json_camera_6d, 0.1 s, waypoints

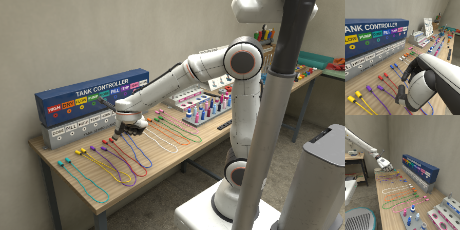R -230 87 1163, -45 68 58, 39 -43 81, 4, tips 25 47 153, 26 83 156, 9 62 104, -14 57 93, -30 56 84. Base. Camera 746, 6 -88 -46
{"arm": {"position": [-0.230, 0.087, 1.163], "rotation": [-0.805, -0.589, 0.072, 0.389, -0.432, 0.814], "gripper": 0.004, "thumb": [0.025, 0.047, 0.153], "index": [0.026, 0.083, 0.156], "middle": [0.009, 0.062, 0.104], "ring": [-0.014, 0.057, 0.093], "little": [-0.030, 0.056, 0.084]}, "base": [0.000, 0.000, 0.000]}

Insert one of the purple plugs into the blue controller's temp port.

{"arm": {"position": [-0.241, 0.104, 1.172], "rotation": [-0.802, -0.592, 0.075, 0.393, -0.430, 0.813], "gripper": 0.005, "thumb": [0.025, 0.047, 0.154], "index": [0.025, 0.086, 0.156], "middle": [0.009, 0.062, 0.105], "ring": [-0.014, 0.057, 0.094], "little": [-0.030, 0.056, 0.084]}, "base": [0.000, 0.000, 0.000]}
